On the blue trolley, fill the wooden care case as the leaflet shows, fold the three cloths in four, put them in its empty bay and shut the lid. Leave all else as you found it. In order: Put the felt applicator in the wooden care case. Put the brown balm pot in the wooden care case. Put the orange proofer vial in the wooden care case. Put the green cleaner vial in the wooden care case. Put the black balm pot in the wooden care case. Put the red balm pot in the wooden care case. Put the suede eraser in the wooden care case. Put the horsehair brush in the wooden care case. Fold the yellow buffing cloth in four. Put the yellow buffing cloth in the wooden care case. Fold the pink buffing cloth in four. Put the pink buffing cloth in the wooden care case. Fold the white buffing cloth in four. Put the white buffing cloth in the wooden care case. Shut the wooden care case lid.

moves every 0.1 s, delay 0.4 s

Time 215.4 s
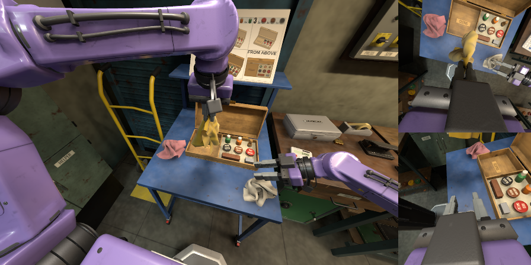C544 R551610314419553525529500596038e632571225 L507560329504597525599500483009e426514287

R487494508501501503497 L499502503501484500500e506501503
R487494509501501504497 L499502504501483500500
R486494509501502504500 L499502504500482500500
R486494509501502504500 L499502504500483500500
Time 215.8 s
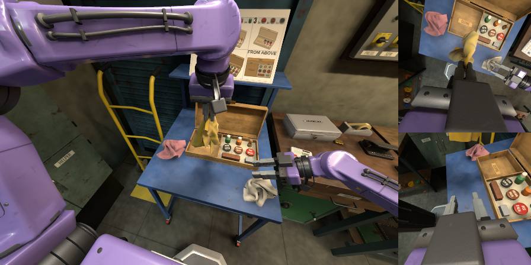C544 R549609315418551526530500595038e632570227 L507560330502597526600500493009e428513286

R487493508502502503500 L499502503500483500500
R487493509502501503500 L498501503500483500500e510496495
R486493509502501503500 L498501503500482500500
R486493509501501504500 L498502503500482500500
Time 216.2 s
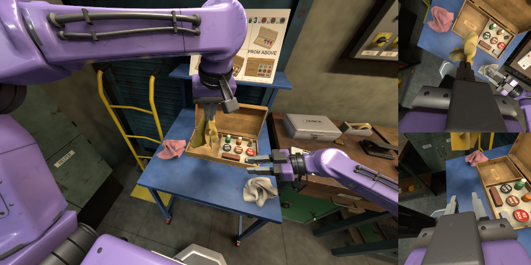C544 R544607318417547528532500595035e631570231 L507561331496597526599500513002e431512285

R486493509501502504497 L499503503500482500500
R487493509501502504500 L499502503500483500500
R486494509501502504500 L499501503501483500500
R486494509501501503500 L499501503501483500500e512497496
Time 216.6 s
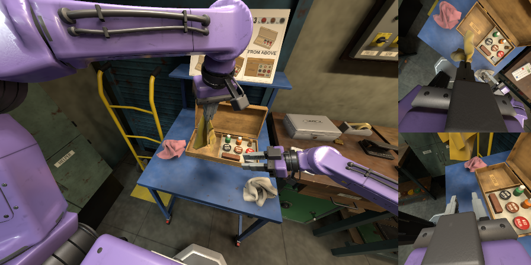C544 R539604321415544530533499594035e630569235 L506562332491597524594500533002e435511283

R486494508501501503500e497504511 L499502503500482500500
R486493509502501503500 L499502503500482500500
R487493509502502504500 L499503503500482500500
R487493509502502504500 L500502503500483500500
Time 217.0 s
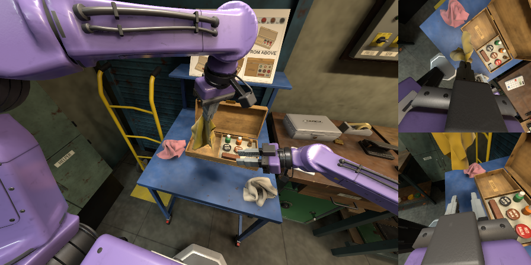C544 R535602325414540532535500594032e629569239 L506562333486596523586500552002e440509281

R487493508501502504497 L499502503500483500500
R486493508501501504497 L499501503500483500500
R486493509501501503500 L499502503500482500500
R486494509501501503500 L499502503500482500500e511501499
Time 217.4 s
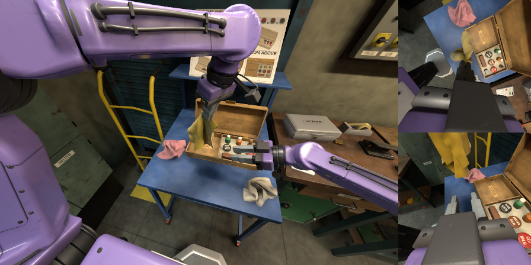C544 R530600327413536534536499593032e628571242 L506563334482597519573500568002e444509280

R487494509501502503500 L499502502500482500500
R488494508501502503500 L499502502500484500500
R489494507502501503500 L499501502501486500500
R492496505501501502500 L500501502500489500500
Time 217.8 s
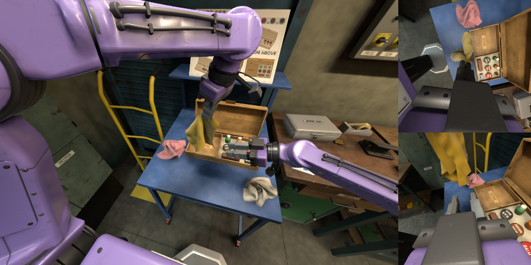C544 R526598330412532535537500593029e626571246 L506564335478597515557500582002e449509279

R494497504501501502500 L500500501500493500500
L500501500500496500500
hold
L500500500
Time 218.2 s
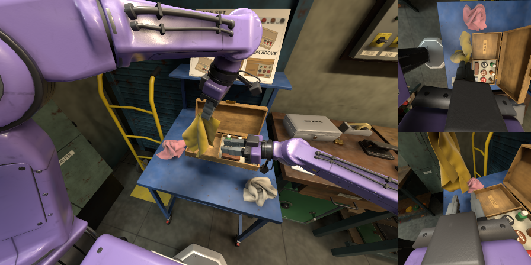C544 R522596333412529537539500592029e625571249 L505565336476597511542500591002e452509278

hold
hold
hold
hold
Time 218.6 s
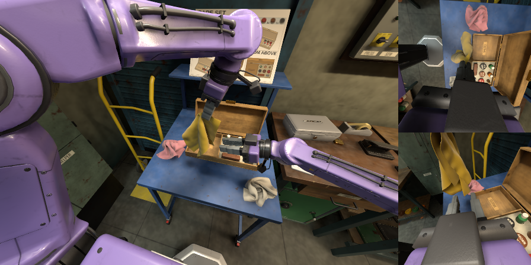C544 R521596334412528538539500592029e625572250 L505565336476597510539500592002e453509278

hold
hold
hold
hold
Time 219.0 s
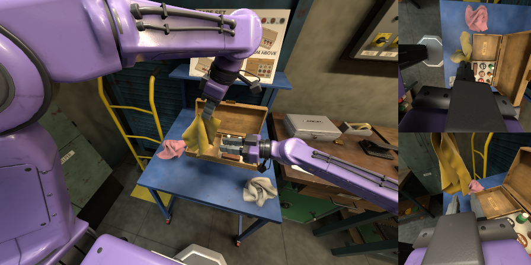C544 R521596334412528538539500592029e625572250 L505565336476597510539500592002e453509278

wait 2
R496501501500503500500
R493502503500507500506
R487503505500512501500
R484504507501515501500
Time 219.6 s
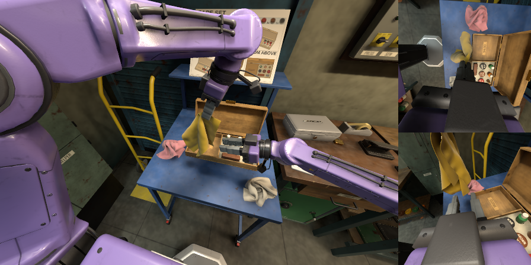C544 R521596334412528538539500592029e625572250 L505565336476597510539500592002e453509278

R483504508501514501500
R484505509501510501500
R485505510500506501500
R485505510500503500500
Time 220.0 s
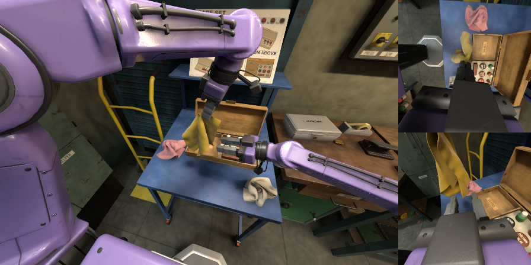C544 R518597335416527548549500587035e623567252 L505565336476597510539500592002e453509278

R487504509
R490503507
hold
hold
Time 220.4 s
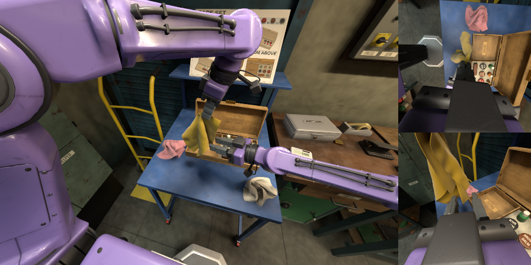C544 R512598338421526555557500582035e619562257 L505565336476597510539500592002e453509278

hold
R500500500500500500465
hold
hold
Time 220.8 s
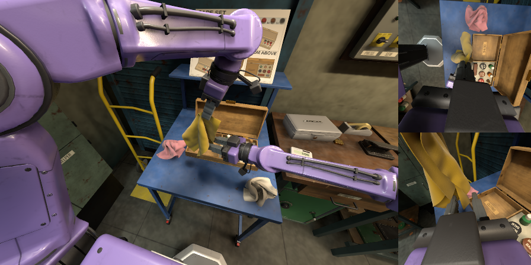C544 R510599340421526556558500582035e617561260 L505565336476597510539500592002e453509278

hold
hold
hold
hold
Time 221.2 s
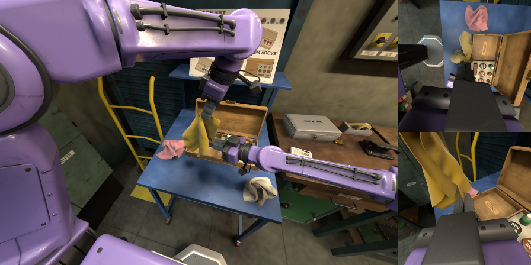C544 R510599340421526556558500582006e617561260 L505565336476597510539500592002e453509278

hold
hold
hold
L498500500500501500500
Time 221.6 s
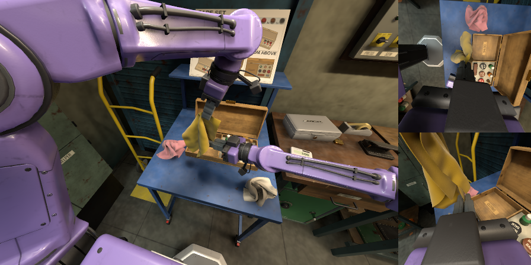C544 R510599340421526556558500582006e617561260 L505565336476597510539500592002e453509278

R501498499499499499500 L497501500500503499500
R502497498498499497500 L493502501499507499500
R503495497497499495500 L490502502499511498500
R503494496496498494500 L487503503498515498500e476501507
R504493496496498493500 L484503504498517498500e471502509
R504492496495498492500 L483504504498518498500
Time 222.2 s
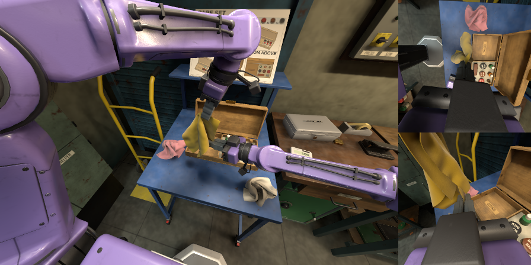C544 R510599340421527555557500582006e617560260 L504565336477597511542500591002e451509278

R505492496495498492500 L483504505498518498500
R505492495495498492500 L483505504498519498500
R506492495495498492500 L483504504497519498500
R506492495495498492500 L483504504497519498500
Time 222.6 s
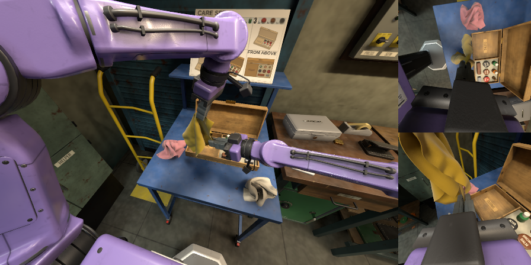C544 R511597339422536552555500583006e615551258 L500566338481597512558501581002e443509281

R505492496495497492500 L483504504498519498500e470510509
R505492496495497492500 L483505504498519498500
R505491495495497493500 L483505503498519498500
R505491495495498492500 L484505503498518498500
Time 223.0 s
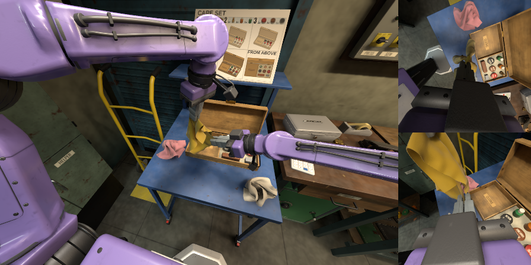C544 R513594337425545548553500585006e612541256 L494568339487598513575501567002e433511283

R504491495495498492500 L486506503499518498500
R502490496495498491500 L488508502500518499500
R501490497495498491500 L490510502501518500500e479513508
R500489497495498491500 L491511501501518501500
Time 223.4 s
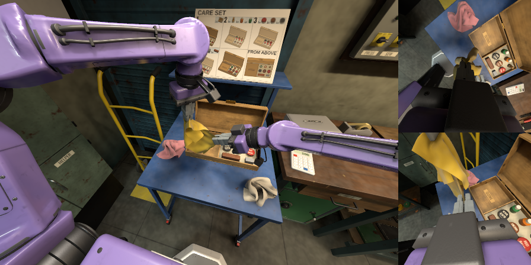C544 R515591336428554542551500586006e609535253 L488569340492599513587500549002e423514286

R500489497495498491500 L492512501501518501500
R500488497496498491500 L493512501502518500500
R500489496496497491500 L493512501502518500500
R500488496496497491500 L493512501502518500500
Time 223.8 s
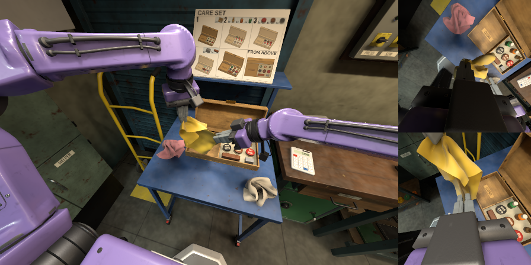C544 R516588334433564537549500587006e604529252 L485572341496599515596500529002e416519288

R500488497495498491500 L492512501502518500500
R500488497495498490500 L492512500502517500500e482517506
R500488497495498490500 L493512500502517500500
R500488496495498490500 L493512500502518501500
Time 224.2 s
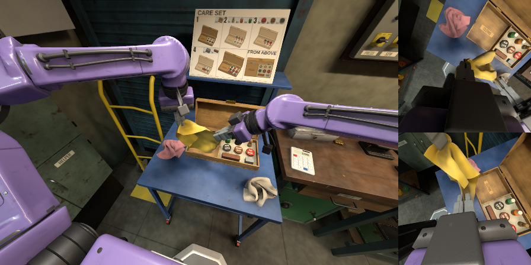C544 R515584333439572532546499589006e599524251 L482576341499598517600499508002e410523290

R501489496495498491500 L493512501502518500536
R501489497496498492500 L493510502503518500500
R500490497496498493500 L494509501505518498500
R499491498497498493500 L495507501506519497500
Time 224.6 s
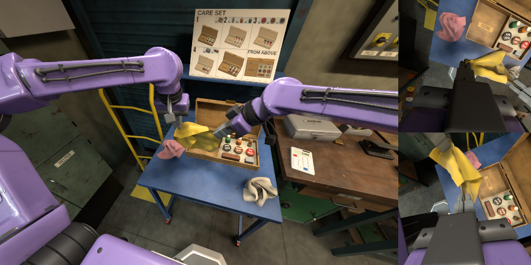C544 R515580332447581526544500590006e593520251 L480581341503598519599499487002e404529292

R498492498497498493500 L495507501507519496500
R498492498498498494500 L495506501507519496500
R498493498498498494500 L496506501508519496500e479527498
R498493498497498494500 L496505501508519496500
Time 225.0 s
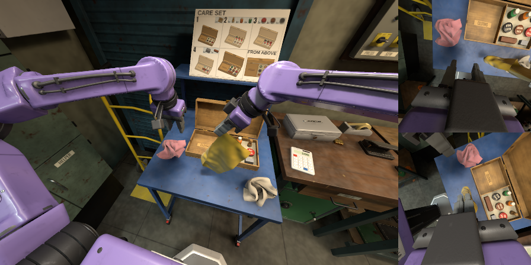C544 R515576331454586521542500591006e588518251 L478584342509597523594499466038e398535292

R499493498497498494500 L496506501507519496500
R499493498497498494500 L496506501507519495500
R499493498498498495500 L496507501507518494500
R499494499498498495500 L497507500507517492500
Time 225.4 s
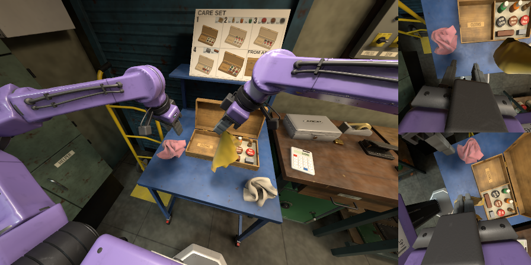C544 R515574331460590518540500592006e584516252 L476586342520594528584499446038e390543291

R499494499498499496500 L498508500506516490500
R500495499498499496500 L498509499506515488500
R500495499499499496500 L498509499506514487500
R500495499499499496500 L498509499505514486500
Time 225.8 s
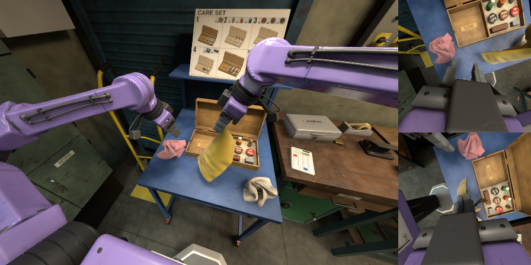C544 R514571330465593514538500593006e580515253 L475588343532590530570499429038e384553288

R500495498499499496500 L498508499505514487500
R500495498499500496500 L498509498505514487500
R500495499499500497500 L498509498506514487500
R500495499498499497500 L497509498506514486500
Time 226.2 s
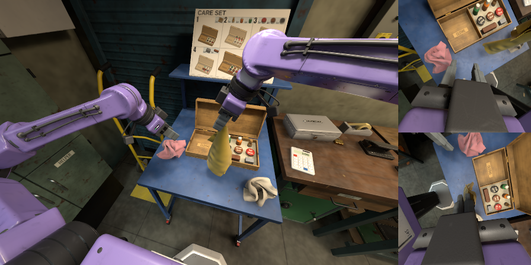C544 R514570330470594512537500593006e578515253 L475591342550582529556495418038e378564283

R500495499498499497500 L497508498506514486500
R500495499498499496500 L497508498505514487500
R500495499499499496500 L497509497505515487500
R500495499499499496500 L497508497505515487500
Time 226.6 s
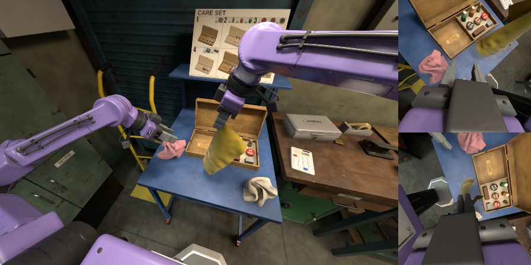C544 R514568329473596511536500593006e575514253 L474594342566571524541493409038e374574277

R500495499499499496500 L496508497505514487500
R500495499499500496500 L496508497506514487500
R500495499499500497500 L496508497506514487500
R500496499499500497500 L496507497505513487500
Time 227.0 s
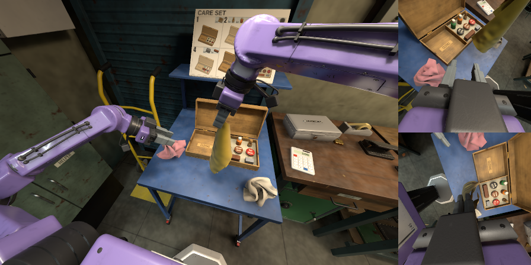C544 R514566329478597509535500594006e573514254 L473597341580558515524493403038e372580272

R500496499499499497500 L497506498504511489500
L498505498503508492500
R500498499 L499503498503506495500
R501499499499500499500 L499501499
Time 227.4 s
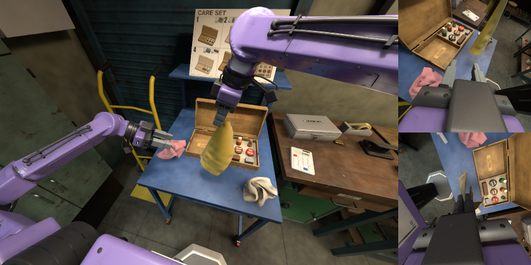C544 R514565329481598507535500594006e570514254 L471600340589545505507497400038e372583271

hold
hold
R500500500
hold
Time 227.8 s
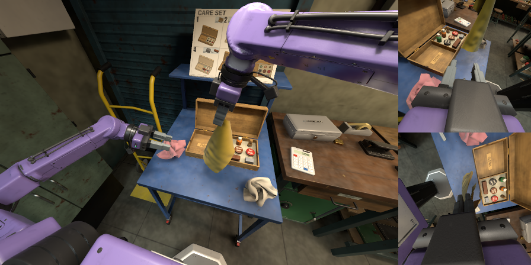C544 R514564329484598506534500594006e569514255 L471601339593538499499500400038e372583271

hold
hold
hold
hold
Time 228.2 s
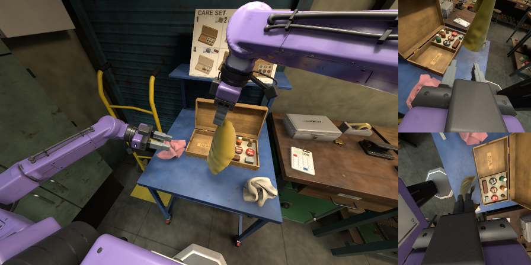C544 R514564328484599506534500594006e569514255 L471601340593538499498500400038e372583271

hold
hold
hold
hold
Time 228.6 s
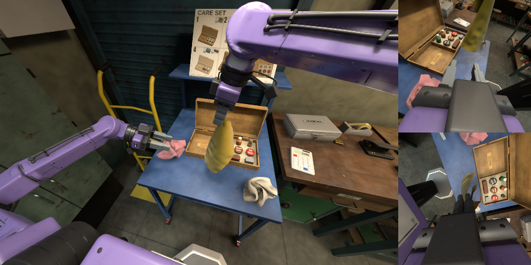C544 R514564329484599506534500594006e569514255 L471601339593538499498500400038e372583271

hold
hold
hold
hold
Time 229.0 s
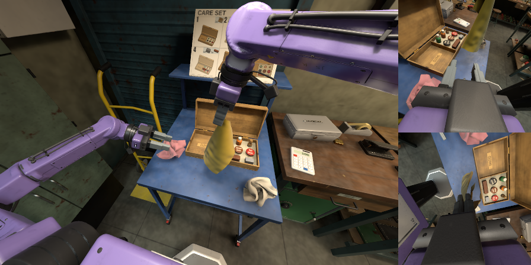C544 R514564328484599506534500594006e569514255 L471601339593538499498500400038e372583271

hold
hold
hold
hold
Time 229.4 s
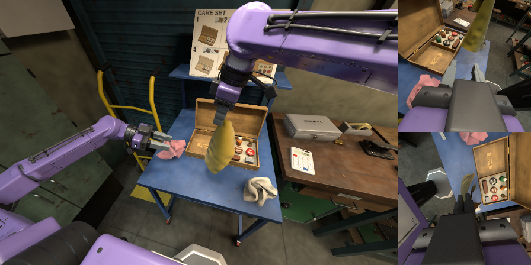C544 R514564329484599506534500594006e569514255 L471601339593538499498500400038e372583271

hold
hold
hold
hold
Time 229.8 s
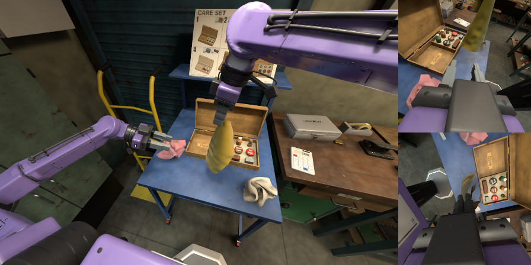C544 R514564329484599506534500594006e569514255 L471601339593538499498500400038e372583271

hold
hold
hold
hold
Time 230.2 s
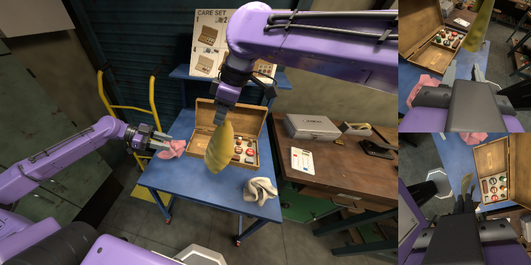C544 R514564329484599506534500594006e569514255 L471601339593538499498500400038e372583271

hold
hold
hold
hold
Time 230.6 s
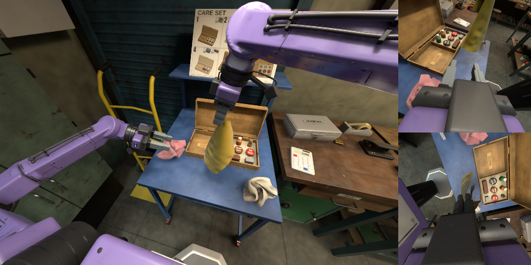C544 R514564329484599506534500594006e569514255 L471601339593538499498500400038e372583271

hold
hold
hold
hold
hold
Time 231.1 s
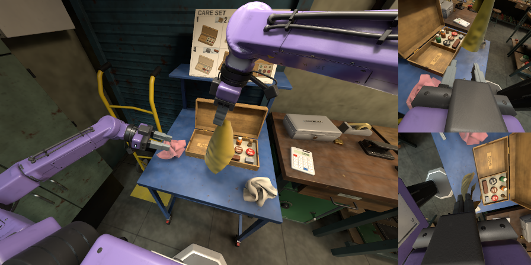C544 R514564329484599506534500594006e569514255 L471601339593538499498500400038e372583271

R500500500500498500500 L501501500
R500500501500497500500 L502501499500501499500
R501499501501493500500 L503501499
R501499502501490499500 L505501498
R501498502501486499500 L506501498500501499500
R501498502500484499500 L508501497500502499500
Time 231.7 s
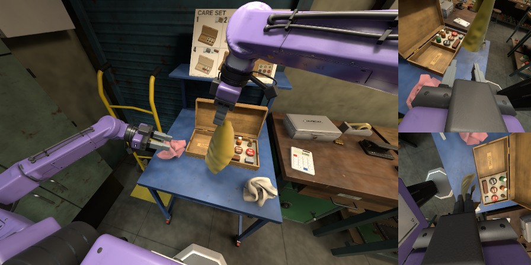C544 R514564329484599506533500594006e569514255 L471601340593538499498500400038e372583271

R501498503500482499500 L508501498
R501498503500482499500 L508501498500502500500
R502498503501482499500 L508501498499502499500
R502498503501482499500 L508501497
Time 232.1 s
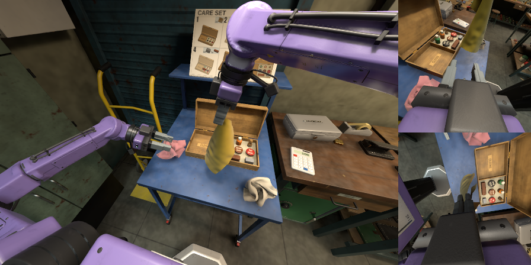C544 R514564329484599505522499598006e569515257 L472601339593537497497500400038e372582272

R502498503501482499500 L508502497500502499500
R502498503501482499500 L508502497500502499500
R501498503501482499500 L508502497500502499500
R501498503501482499500 L508501498500502499500
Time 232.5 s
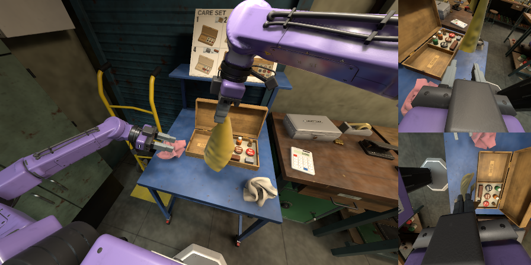C544 R515563330485599502501499600006e570518260 L475602338593536495495500400038e373580274

R501498502500482499500 L508501497
R501498503500482499500 L508501497500502499500
R501499503500482499500 L508501497
R502498503501482499500 L509501498500502499500
